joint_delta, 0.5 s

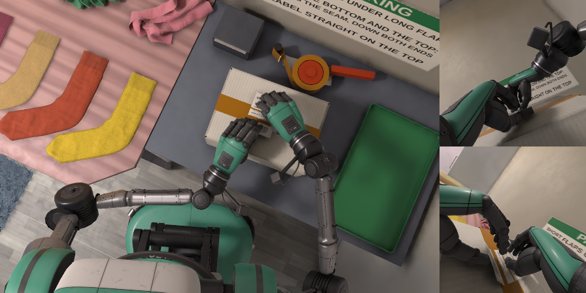R joints 0 38 8 120 75 -47 -31, 501 -220 155, 44 36 -82, 66 50 57, 10, tips 17 35 124, 21 60 125, 4 60 125, -12 61 122, -27 63 109. L joints 41 10 -82 103 120 56 -82, 440 -204 166, 73 -52 -45, -48 10 -87, 16, tips 15 -29 125, 21 -60 125, 4 -61 125, -13 -61 121, -27 -62 109. Torso joints 262. Base. Camera 269 -131 1199, 12 2 -99, 8 -100 -1

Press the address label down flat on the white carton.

R501499496490502500492518t494482503i500500500m500500500r500500500l500500500 L492524484547500523489493t501495499i500500500m500500500l500500500 B500500500
